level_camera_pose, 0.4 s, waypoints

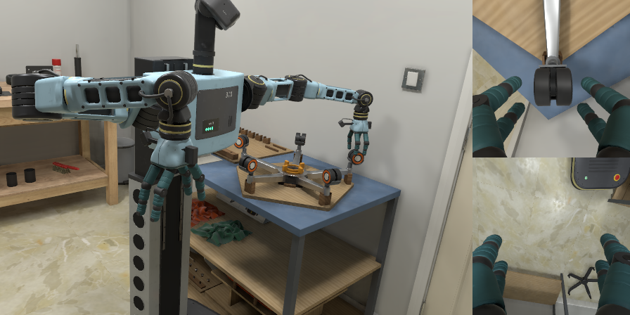R -101 338 732, 0 100 0, 58 0 81, 112, tips 19 -66 131, 19 66 131, -19 66 131, -19 -66 131. L 555 465 1659, 5 100 -1, -4 1 100, 69, tips 19 42 131, 19 -42 131, -19 -42 131, -19 42 131. Base. Camera 1398, 2 31 95, 100 -7 0
R475585433500600500558500581112t500500500i500500500m500500500r500500500 L639616665505600499496501600069t500500500i500500500m500500500r500500500 B500500500

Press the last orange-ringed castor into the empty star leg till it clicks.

L631605649504600499520501598078t500507500i500493500m500493500r500507500
